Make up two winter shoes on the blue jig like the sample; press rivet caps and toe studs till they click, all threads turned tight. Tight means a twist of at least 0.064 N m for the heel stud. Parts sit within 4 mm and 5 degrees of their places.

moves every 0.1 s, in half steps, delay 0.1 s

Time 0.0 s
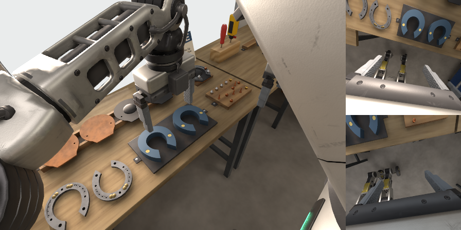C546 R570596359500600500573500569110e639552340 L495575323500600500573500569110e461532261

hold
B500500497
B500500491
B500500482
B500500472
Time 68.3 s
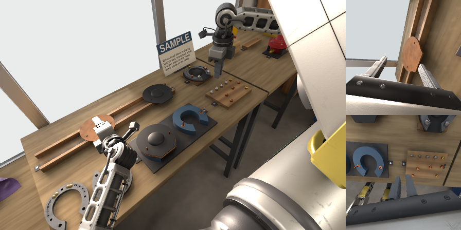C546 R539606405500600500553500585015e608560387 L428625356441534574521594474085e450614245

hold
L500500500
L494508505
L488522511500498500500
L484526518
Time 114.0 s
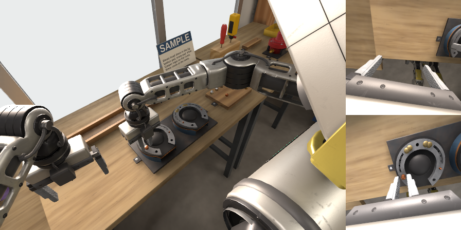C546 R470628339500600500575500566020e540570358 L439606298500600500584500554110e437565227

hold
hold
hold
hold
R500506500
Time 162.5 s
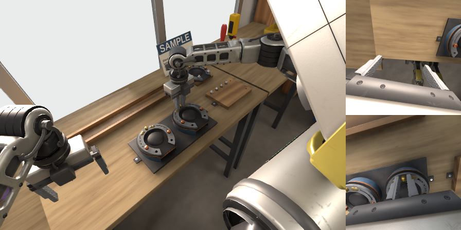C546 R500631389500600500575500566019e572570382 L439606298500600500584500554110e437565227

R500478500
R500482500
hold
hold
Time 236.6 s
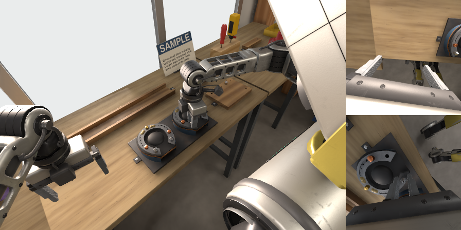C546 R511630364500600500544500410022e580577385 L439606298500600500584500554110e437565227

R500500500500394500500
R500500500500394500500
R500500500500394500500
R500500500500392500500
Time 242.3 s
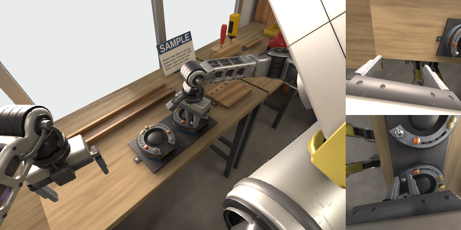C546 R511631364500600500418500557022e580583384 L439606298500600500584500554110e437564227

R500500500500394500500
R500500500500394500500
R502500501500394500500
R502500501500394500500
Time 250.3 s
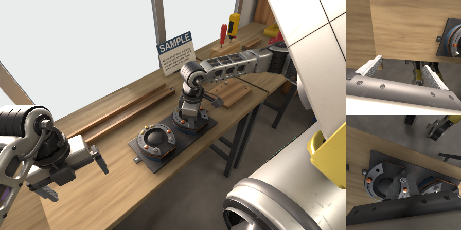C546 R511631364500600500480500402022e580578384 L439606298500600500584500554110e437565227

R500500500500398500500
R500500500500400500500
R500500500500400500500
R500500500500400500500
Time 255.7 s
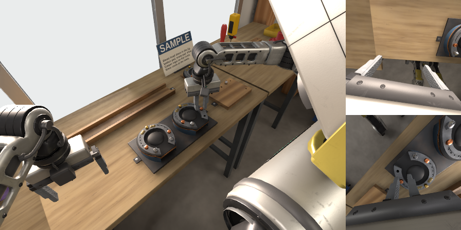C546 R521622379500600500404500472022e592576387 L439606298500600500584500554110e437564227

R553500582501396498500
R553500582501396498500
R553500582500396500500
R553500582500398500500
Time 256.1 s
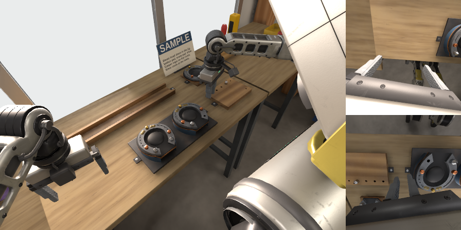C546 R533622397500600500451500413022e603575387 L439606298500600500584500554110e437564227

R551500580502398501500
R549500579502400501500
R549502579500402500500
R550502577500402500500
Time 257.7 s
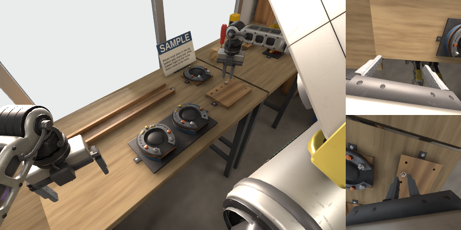C546 R557632436500600500593500464022e610575387 L439606298500600500584500554110e437564227

R500534500
R500526500500498500500
R500514500
hold
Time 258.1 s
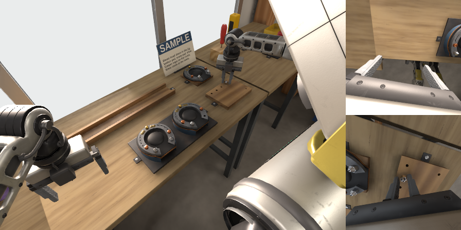C546 R558639436500600500594500467022e610578386 L439606298500600500584500554110e437564227

hold
R500500500500500500478
hold
hold
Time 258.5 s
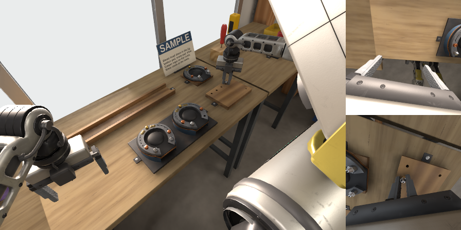C546 R558639436500600500594500467013e610579386 L439606298500600500584500554110e437564227

hold
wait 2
R499470498
R496438493500498500500
R486424477500488500500
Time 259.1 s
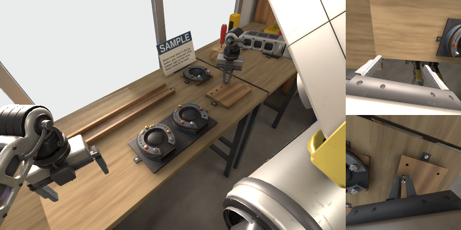C546 R557635436500600500594500467013e610578386 L439606298500600500584500554110e437564227

R476430455500478500500
R466454438500470500500
R461480428500464500500
R458496425500462500500e498494501
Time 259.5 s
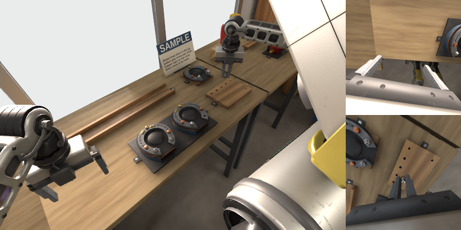C546 R551623425500600501599500485013e612573387 L439606298500600500584500554110e437564227

R456500422498460499500
R456500422498460499500
R458502423500462500500
R458502423500462500500
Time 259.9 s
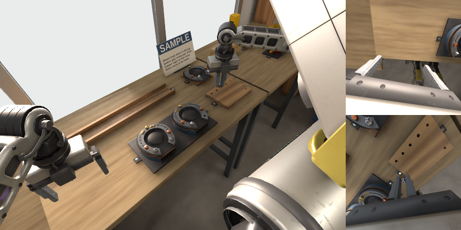C546 R542622408500600501599500515013e611572387 L439606298500600500584500554110e437564227

R458500423498462499500
R458500423498462499500
R458500425500462500500
R458500425500462500500
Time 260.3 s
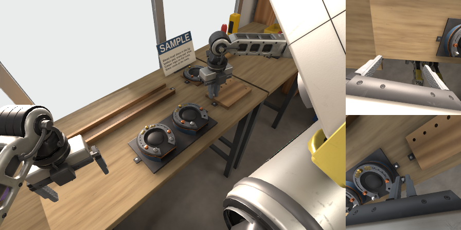C546 R533622391500600501590499543013e605573387 L439606298500600500584500554110e437564227

R459500427498464501500
R467500442498472501500
R478500460500480500500
R489500480
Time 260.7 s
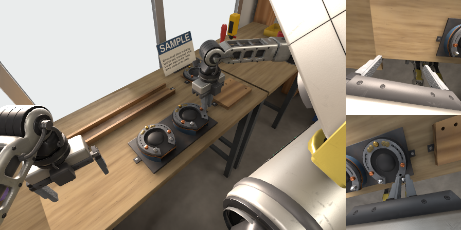C546 R525623377500600500577500563013e597574387 L439606298500600500584500554110e437564227

R497498495500498500500
hold
hold
R500520500
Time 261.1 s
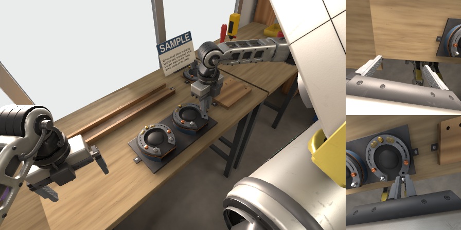C546 R524622375500600500576500566013e595574387 L439606298500600500584500554110e437564227

R500540500
R500540500
R500528500
R500514500
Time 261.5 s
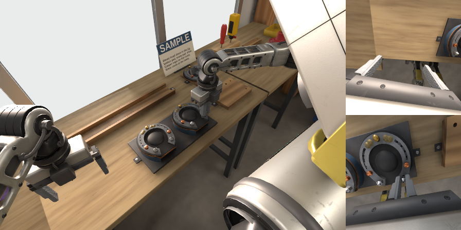C546 R524629375500600500576500565013e595577387 L439606298500600500584500554110e437564227

hold
hold
R500504500500544500500
R500504500500590500500
R500504500500608500500e502502501
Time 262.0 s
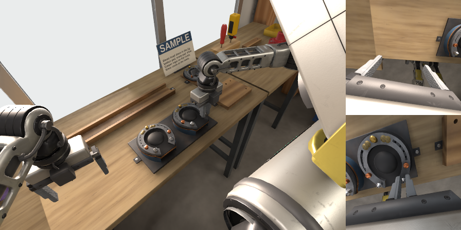C546 R524630375500600500583500555013e595577387 L439606298500600500584500554110e437564227

R500504500500608500500
R500504500500608500500
R500504500500610500500
R500504500500610500500
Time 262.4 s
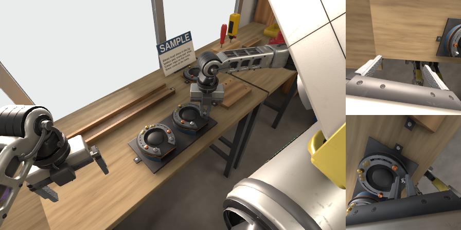C546 R524630375500600500598500478013e595578387 L439606298500600500584500554110e437565227

R500504500500610500500
R500504500500610500500
R500504500500610500500
R499504502500610500500
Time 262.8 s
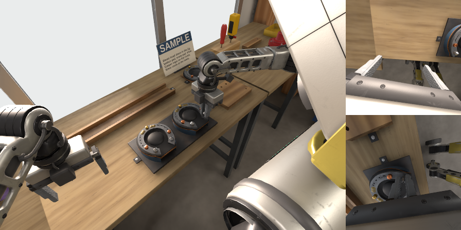C546 R524630375500600500551500414013e595580387 L439606298500600500584500554110e437565227

R499504502500608500500
R499504502500608500500
R500504500500610500500
R500504500500610500500
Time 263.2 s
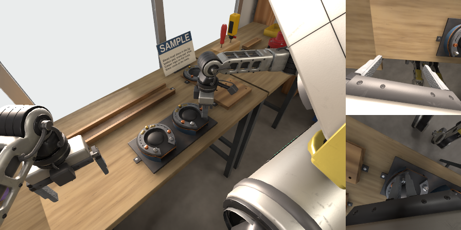C546 R524630375500600500472500404013e595582386 L439606298500600500584500554110e437565227

R499504502500610500500
R499504502500610500500
R499504502500610500500
R499504502500610500500e496502499
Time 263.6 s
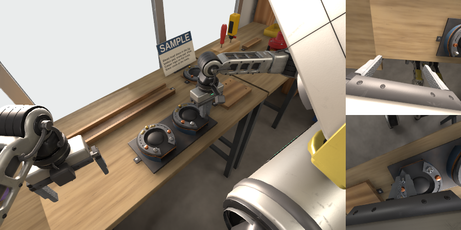C546 R524630375500600500411500455013e595584386 L439606298500600500584500554110e437565227

R499504502500610500500
R499504502500610500500
R499504502500610500500
R500504500500610500500
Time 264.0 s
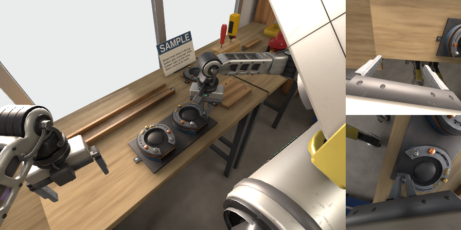C546 R524630375500600500406500534013e595586385 L439606298500600500584500554110e437565227

R500504500500602500500
R502504501500564500500
hold
hold
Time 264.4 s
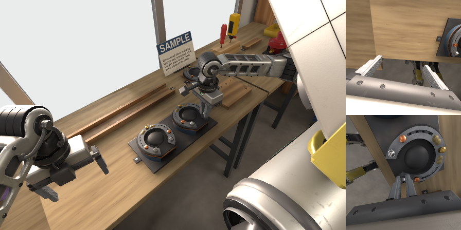C546 R524630375500600500448500585013e594588385 L439606298500600500584500554110e437565227

hold
R500502500500502500510
R502500501500494500509
R502500501500456500500
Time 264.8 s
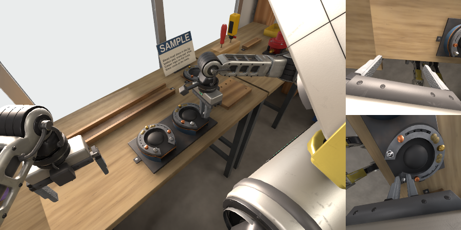C546 R524630375500600500449500586022e594588385 L439606298500600500584500554110e437565227

R500498500500416500500
R500500500500398500500
R499500502500394500500
R500500500500392500500
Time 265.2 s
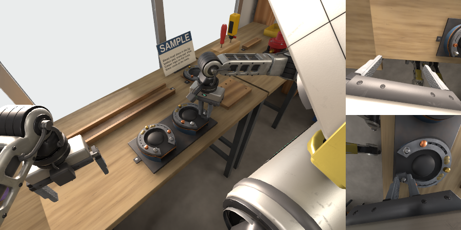C546 R524630375500600500409500541022e595586385 L439606298500600500584500554110e437565227

R500500500500392500500
R500500500500394500500
R500500500500394500500
R500500500500394500500
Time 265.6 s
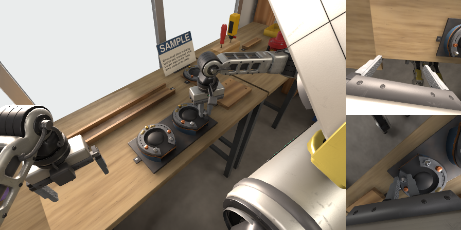C546 R524630375500600500407500462022e595584386 L439606298500600500584500554110e437565227

R500500500500394500500
R500500500500394500500
R500500500500394500500
R500500500500394500500
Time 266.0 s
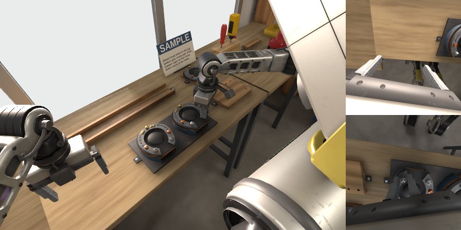C546 R524630375500600500463500407022e595582386 L439606298500600500584500554110e437565227

R500500500500392500500
R500500500500392500500
R500500500499394502500
R500500500500394500500
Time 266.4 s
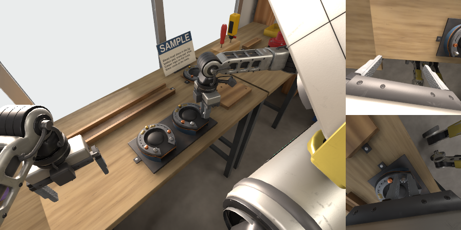C546 R524630375500600500542500409022e595581387 L439606298500600500584500554110e437565227

R500500500500394500500
R498500499500394500500
R500500500500394500500
R500500500500394500500
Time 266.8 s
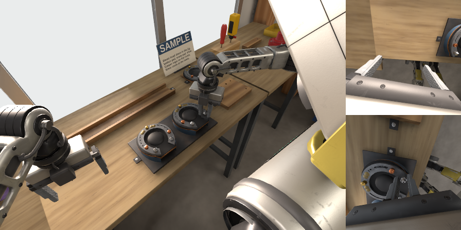C546 R524630375500600500594500467022e595579387 L439606298500600500584500554110e437565227

R500500500500394500500
R500500500500392500500
R500500500500392500500
R500500500500394500500
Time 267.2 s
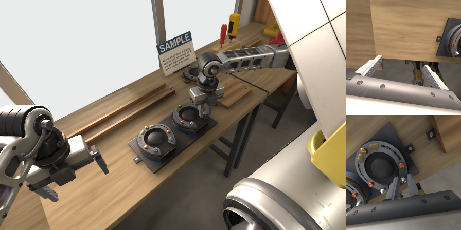C546 R524630375500600500589500546022e595578387 L439606298500600500584500554110e437565227

R500500500500402500500
R500500500500438500500
hold
hold
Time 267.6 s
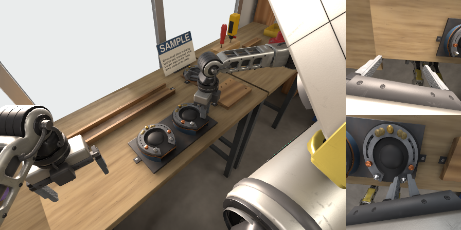C546 R524630375499600500550500587022e595577387 L439606298500600500584500554110e437565227

R500500500500500500500
R500500500500500500478
hold
hold
hold
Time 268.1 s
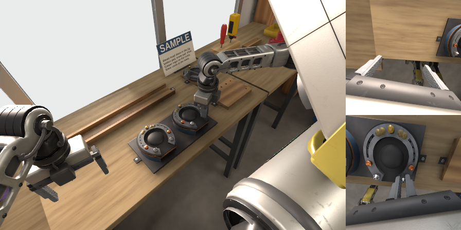C546 R524630375499600500550500587013e595577387 L439606298500600500584500554110e437565227

R500500500500524500500
R500500500500568500500
R500500500500596500500e502498501
R500500500500606500500
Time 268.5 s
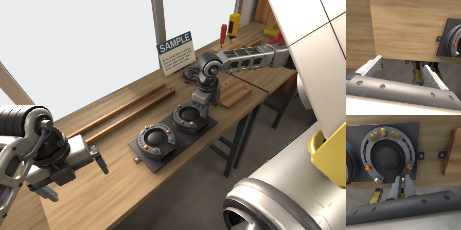C546 R524630375499600500569500573013e595577387 L439606298500600500584500554110e437565227

R500500500500608500500
R500500500500608500500
R500500500500606500500
R500500500500606500500
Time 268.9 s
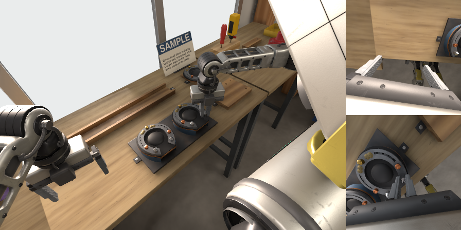C546 R524630375500600500600500501013e595578387 L439606298500600500584500554110e437565227

R500500500500608500500
R500500500500608500500
R500500500500608500500
R500500500500608500500
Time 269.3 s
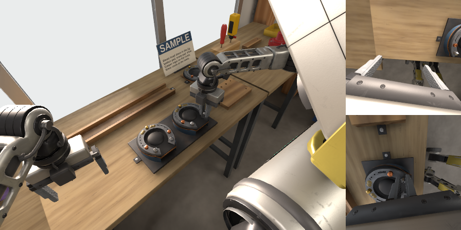C546 R524630375500600500569500428013e595580387 L439606298500600500584500554110e437565227

R500500500499606502500
R500500500499606502500
R500500500500608500500
R500500500500608500500
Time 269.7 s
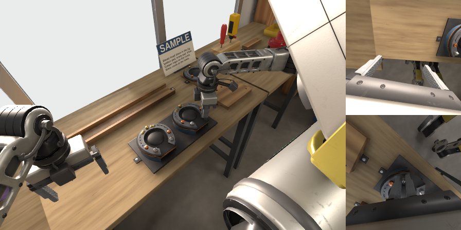C546 R524630375500600500496500400013e595582386 L439606298500600500584500554110e437565227

R500500500500608500500
R500500500500608500500e500500500
R500500500500606500500
R500500500500606500500
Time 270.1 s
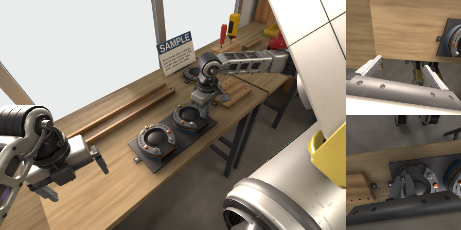C546 R524631375500600500424500434013e595583386 L439606298500600500584500554110e437565227

R500500500500608500500
R500500500500608500500
R500500500500608500500
R500500500500608500500
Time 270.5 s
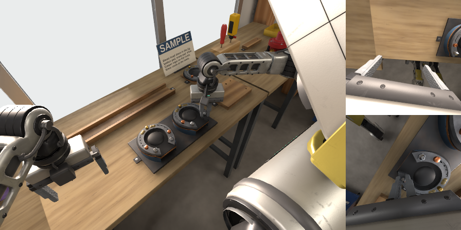C546 R524631375500600500400500509013e595585386 L439606298500600500584500554110e437565227

R500500500500606500500
R500500500500606500500
R500500500500584500500
R500500500500540500500
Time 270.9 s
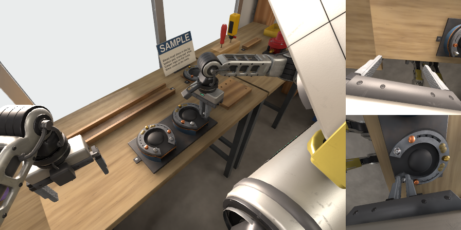C546 R524631375500600500438500579013e594588385 L439606298500600500584500554110e437565227

R500500500500510500500
hold
hold
R500500500500500500510
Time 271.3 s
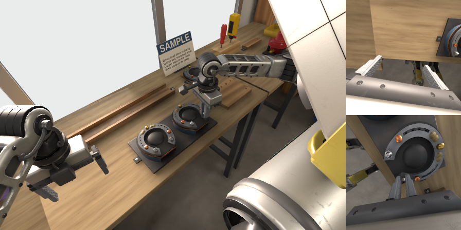C546 R524631375500600500453500588013e594588385 L439606298500600500584500554110e437565227

R500500500500500500509
hold
hold
R500500500500476500500
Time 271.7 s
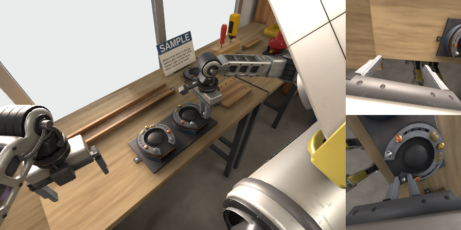C546 R524631375500600500453500588022e594588385 L439606298500600500584500554110e437565227

R500500500500432500500
R500500500500404500500
R500500500500396500500
R500500500500394500500
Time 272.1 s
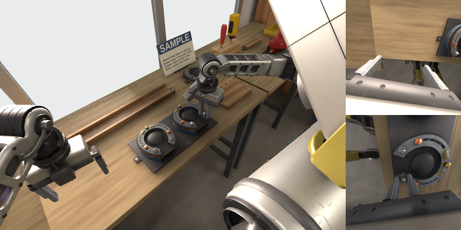C546 R524631375500600500415500553022e594587385 L439606298500600500584500554110e437565227

R500500500500392500500
R502500501500392500500
R502498501500394500500
R500500500500394500500
